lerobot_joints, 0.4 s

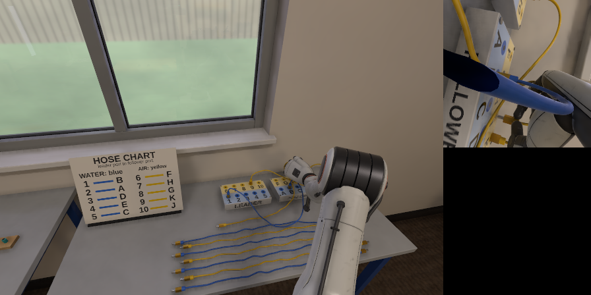R joints 36 42 99 127 45 123, 752 -412 84, 58 -68 -45, 78 62 5, 0, tips 22 52 156, 26 78 159, 9 65 89, -14 61 79, -32 60 72. Torso joints 468. Base. Camera 29 139 774, 82 -15 -56, -18 -98 0
{"j1.pos": 36.5, "j2.pos": 42.4, "j3.pos": 99.4, "j4.pos": 126.6, "j5.pos": 45.3, "j6.pos": 123.1, "grip.pos": 0, "thumb_x.pos": 22.0, "thumb_y.pos": 52.0, "thumb_z.pos": 155.9, "index_x.pos": 26.1, "index_y.pos": 77.5, "index_z.pos": 159.1, "middle_x.pos": 9.4, "middle_y.pos": 64.6, "middle_z.pos": 88.7, "ring_x.pos": -14.4, "ring_y.pos": 61.1, "ring_z.pos": 79.2, "little_x.pos": -31.7, "little_y.pos": 59.7, "little_z.pos": 71.9, "t1.pos": 468.4, "forward.pos": 0.0, "left.pos": 0.0, "turn_left.pos": 0.0}

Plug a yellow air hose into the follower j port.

{"j1.pos": 37.3, "j2.pos": 43.5, "j3.pos": 98.5, "j4.pos": 123.8, "j5.pos": 47.5, "j6.pos": 127.6, "grip.pos": 0, "thumb_x.pos": 25.1, "thumb_y.pos": 65.1, "thumb_z.pos": 150.0, "index_x.pos": 28.3, "index_y.pos": 64.6, "index_z.pos": 151.1, "middle_x.pos": 9.4, "middle_y.pos": 64.6, "middle_z.pos": 86.8, "ring_x.pos": -14.4, "ring_y.pos": 62.1, "ring_z.pos": 77.2, "little_x.pos": -31.8, "little_y.pos": 59.7, "little_z.pos": 70.9, "t1.pos": 468.6, "forward.pos": 0.0, "left.pos": 0.2, "turn_left.pos": 0.0}
